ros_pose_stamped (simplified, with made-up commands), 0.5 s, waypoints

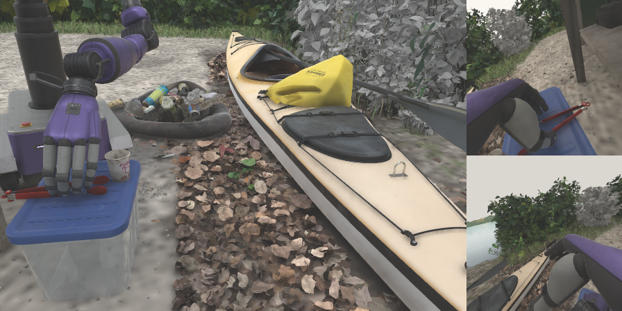R 692 204 841, 13 76 -63, 99 -4 15, 168, tips 26 -19 216, 37 182 218, 7 183 219, -22 184 213, -49 181 180. L 875 -42 292, -1 -20 -98, -96 28 -4, 66, tips 26 -36 218, 37 -128 219, 7 -128 219, -22 -129 213, -48 -132 191. Camera 1867 -45 778, -79 44 -43, 49 87 0
right_pose: {position: {x: 0.6923, y: 0.2041, z: 0.8407}, orientation: {x: -0.630, y: -0.647, z: -0.353, w: 0.243}}
right_gripper: {position: 0.1680}
right_thumb: {thumb_x: 0.0263, thumb_y: -0.0186, thumb_z: 0.2162}
right_index: {index_x: 0.0368, index_y: 0.1825, index_z: 0.2183}
right_middle: {middle_x: 0.0070, middle_y: 0.1832, middle_z: 0.2192}
right_ring: {ring_x: -0.0219, ring_y: 0.1840, ring_z: 0.2128}
right_little: {little_x: -0.0491, little_y: 0.1809, little_z: 0.1800}
left_pose: {position: {x: 0.8746, y: -0.0419, z: 0.2918}, orientation: {x: 0.596, y: -0.796, z: 0.076, w: 0.066}}
left_gripper: {position: 0.0661}
left_thumb: {thumb_x: 0.0263, thumb_y: -0.0359, thumb_z: 0.2175}
left_index: {index_x: 0.0368, index_y: -0.1280, index_z: 0.2192}
left_middle: {middle_x: 0.0072, middle_y: -0.1284, middle_z: 0.2191}
left_ring: {ring_x: -0.0217, ring_y: -0.1292, ring_z: 0.2129}
left_little: {little_x: -0.0481, little_y: -0.1325, little_z: 0.1908}

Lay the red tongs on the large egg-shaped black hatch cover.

right_pose: {position: {x: 0.6924, y: 0.2041, z: 0.8406}, orientation: {x: -0.630, y: -0.647, z: -0.353, w: 0.244}}
right_thumb: {thumb_x: 0.0261, thumb_y: -0.0185, thumb_z: 0.2162}
right_index: {index_x: 0.0369, index_y: 0.1823, index_z: 0.2183}
right_middle: {middle_x: 0.0069, middle_y: 0.1831, middle_z: 0.2193}
right_ring: {ring_x: -0.0219, ring_y: 0.1838, ring_z: 0.2128}
right_little: {little_x: -0.0491, little_y: 0.1807, little_z: 0.1800}
left_pose: {position: {x: 0.8742, y: -0.0422, z: 0.2706}, orientation: {x: 0.599, y: -0.794, z: 0.077, w: 0.062}}
left_gripper: {position: 0.0656}
left_thumb: {thumb_x: 0.0264, thumb_y: -0.0360, thumb_z: 0.2175}
left_little: {little_x: -0.0481, little_y: -0.1327, little_z: 0.1908}
